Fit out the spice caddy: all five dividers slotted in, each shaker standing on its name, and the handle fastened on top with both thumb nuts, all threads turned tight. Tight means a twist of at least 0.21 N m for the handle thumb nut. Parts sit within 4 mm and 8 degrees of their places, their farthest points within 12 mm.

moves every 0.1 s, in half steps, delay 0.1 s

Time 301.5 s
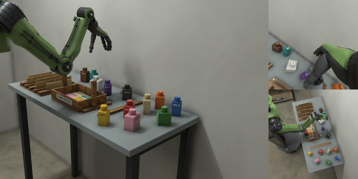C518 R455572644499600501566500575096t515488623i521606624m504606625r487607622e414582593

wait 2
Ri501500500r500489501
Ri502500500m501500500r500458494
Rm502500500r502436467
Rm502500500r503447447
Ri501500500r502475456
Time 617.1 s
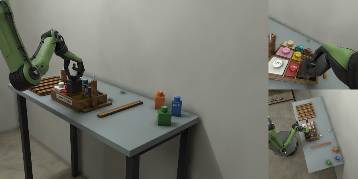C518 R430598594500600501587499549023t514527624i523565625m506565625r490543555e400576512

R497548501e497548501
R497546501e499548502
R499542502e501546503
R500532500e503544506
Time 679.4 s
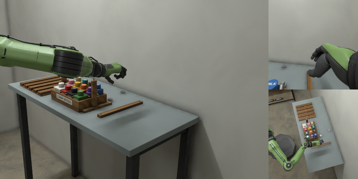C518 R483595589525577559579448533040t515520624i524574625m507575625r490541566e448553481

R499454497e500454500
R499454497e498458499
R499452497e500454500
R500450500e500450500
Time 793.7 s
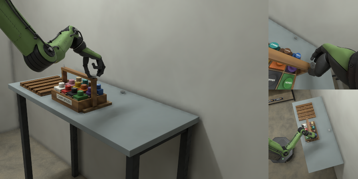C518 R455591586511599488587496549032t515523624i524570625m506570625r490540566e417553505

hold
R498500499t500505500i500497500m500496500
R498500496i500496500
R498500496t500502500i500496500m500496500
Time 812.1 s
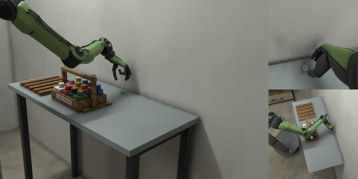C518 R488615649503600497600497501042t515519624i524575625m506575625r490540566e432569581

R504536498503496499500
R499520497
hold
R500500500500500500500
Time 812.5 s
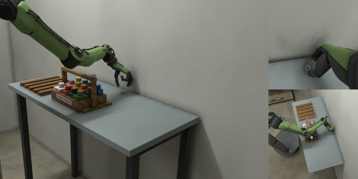C518 R490623649503600498600497503042t515519624i524575625m506575625r490540566e431570581

hold
hold
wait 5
R499514497
R499526497501500503500
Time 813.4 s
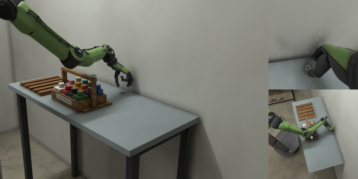C518 R490623649503600498600497504042t515519624i524575625m506575625r490540566e431570581

R499536497502500504500
R500534500
R500530500502498501500
R500522500502498501500
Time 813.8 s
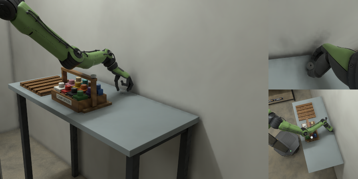C518 R490630648501600500600499504042t515519624i524575625m506575625r490540566e429571582

R500512500
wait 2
Rt500505500i500496500m500496500
R500500500i500495500
Rt500505500i500495500m500496500
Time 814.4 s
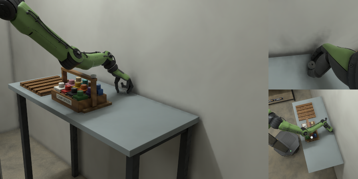C518 R490632648500600500600500505040t515519624i524574625m506575625r490540566e429571582

Rt500504500i500495500m500496500
Rt500504500i500495500m500496500
Rt500504500i500495500m500496500
Rt500504500i500495500m500496500
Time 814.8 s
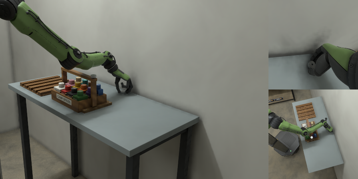C518 R490632648500600500600500505028t515525624i524567625m506569625r490540566e429571582

Rt500504500i500495500m500496500
Rt500499500i500499500m500496500
Rm500496501
Ri500501499m500496500
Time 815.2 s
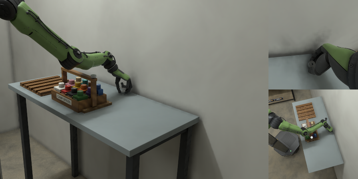C518 R490632648500600500600500505023t515527625i524564626m506564625r490540566e429571582

Rm500495500
Rt500506499i500497499m500499499r500500499
Rt500507499i499496500m500499499r500500497
Rm500500499
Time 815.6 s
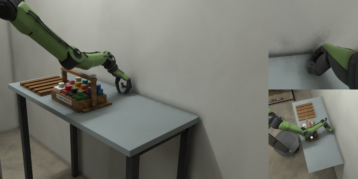C518 R490632648500600500600500505022t515526625i524565625m506561626r490540566e429571582

Rm500498499r500500497
Rt501505499i500496499r500500497
Rt501506499
Rr500501497
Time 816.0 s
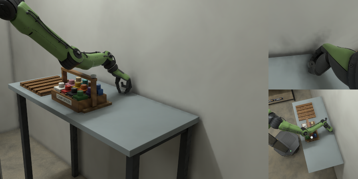C518 R490632648500600500600500505021t515527625i524564626m506562625r490540562e429571582

R500498500i499496499
R499484502498502499500r500501498
R497466501
R490444501498500496500
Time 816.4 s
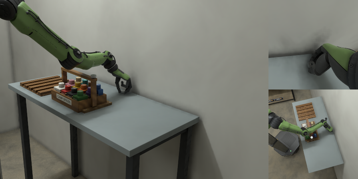C518 R490631648500600500600500504020t515527625i524563626m506561625r490541560e429571582

R478432501497500494500
R453428501496496495500
R430434501498492496500t501507498r500500499
R419446499497490498500t501508498i499495498m500497499r500501499
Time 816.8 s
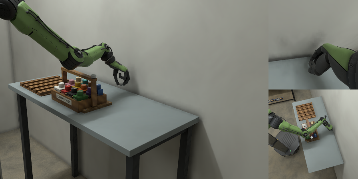C518 R485618648504600498600496505020t515527625i524563626m506561625r490542559e431571578

R423458497498488499500i499494498r500501498
R438472496500490500500
R454482496500492500500r500501498
R475492499
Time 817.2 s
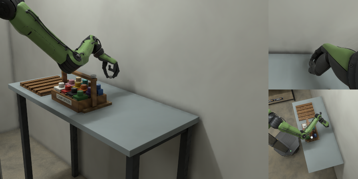C518 R471609648506600498599494512020t515528624i524563625m506561625r490543557e430573573

Rt501505499i500496499m500499500
Rr500499501
R499500502r500499502
Rm500498499
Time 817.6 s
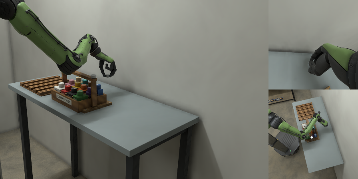C518 R467608647506600498599495514020t515527624i524563625m506561625r490543556e429574572

R499490502e499492502
R499478502e499478502
R500462500e499464502
R498450499e502456501
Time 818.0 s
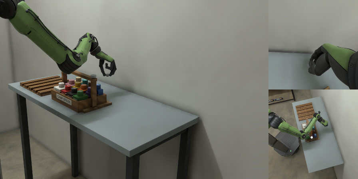C518 R467606648506600498599495514020t515527624i524563625m506561625r490542558e429572572

R498444499e502452501
R500448500e501452503
R501452498e502454501
R500456500e500456500
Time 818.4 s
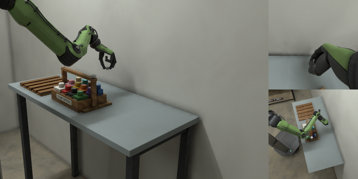C518 R467595648506600498599494514020t515527624i524563625m506561625r490542558e430563572

R500458500e500456500
R500456500e499456502
R498454499e500456500
R498460499e498458499
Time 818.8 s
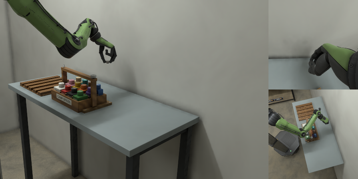C518 R467586648506600497599494514020t515527624i524563625m506561625r490542558e430554572

R500472500e497464498
Re498480499
R500498500
hold
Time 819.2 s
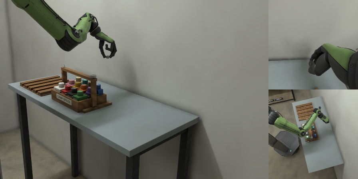C518 R467580648506600498599495514020t515527624i524563625m506561625r490542558e429547572

hold
hold
B499500501
B491500510
